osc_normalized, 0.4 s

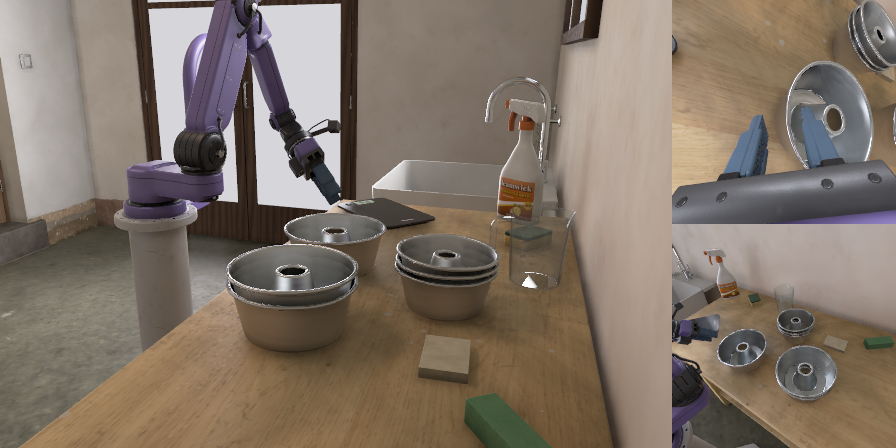R 338 162 120, 64 -32 -70, 24 -78 58, 38. Camera 665 -998 417, -26 92 -29, 96 27 0

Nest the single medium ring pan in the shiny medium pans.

[0.008, -0.040, -0.058, 0.000, 0.000, 0.000, 0.19]
